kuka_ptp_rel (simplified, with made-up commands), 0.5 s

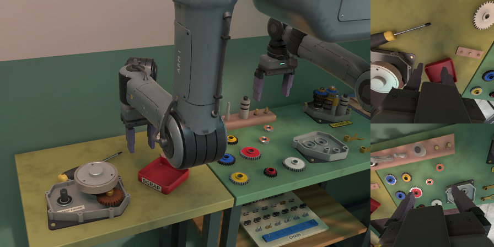R joints 0 -2 0 101 -9 -101 10, 429 -221 156, 0 0 -100, 0 -100 0, 94. L joints -6 0 1 97 -29 -90 28, 386 213 89, 0 -1 -100, 1 -100 1, 47. Torso joints 646. Base. Camera -480 511 682, 78 -38 -50, -41 -91 5

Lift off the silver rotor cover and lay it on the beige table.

L: PTP_REL {A1 -4.97, A2 -6.18, A3 19.68, A4 9.12, A5 -6.10, A6 -3.04, A7 -14.96}
